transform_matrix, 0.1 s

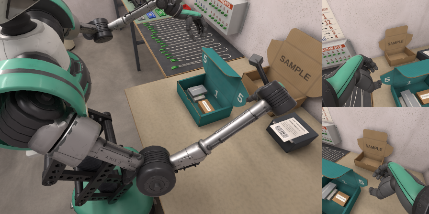R 620 -212 223, 0 52 -85, 100 5 4, 34, tips 15 22 125, 21 71 126, 4 71 125, -13 72 122, -27 74 109. L 608 176 245, 18 -47 -86, -98 -10 -15, 34, tips 15 -23 124, 21 -71 125, 4 -71 125, -13 -72 121, -28 -74 109. Base. Camera 189 -517 693, 20 62 -76, 94 -34 -4
right matrix: -0.065 0.998 0.002 0.620 0.851 0.054 0.523 -0.212 0.522 0.035 -0.852 0.223; gripper: 0.034; thumb: 0.015 0.022 0.125; index: 0.021 0.071 0.126; middle: 0.004 0.071 0.125; ring: -0.013 0.072 0.122; little: -0.027 0.074 0.109
left matrix: 0.014 -0.984 0.179 0.608 -0.875 -0.098 -0.473 0.176 0.483 -0.150 -0.863 0.245; gripper: 0.034; thumb: 0.015 -0.023 0.124; index: 0.021 -0.071 0.125; middle: 0.004 -0.071 0.125; ring: -0.013 -0.072 0.121; little: -0.028 -0.074 0.109
base: 0.000 0.000 0.000

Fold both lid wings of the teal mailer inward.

right matrix: 0.074 0.995 0.061 0.637 0.823 -0.095 0.560 -0.200 0.563 0.009 -0.826 0.219; middle: 0.004 0.072 0.125
left matrix: 0.105 -0.990 0.096 0.634 -0.821 -0.141 -0.554 0.177 0.562 -0.021 -0.827 0.221; thumb: 0.015 -0.022 0.124; index: 0.021 -0.072 0.125; middle: 0.004 -0.072 0.125
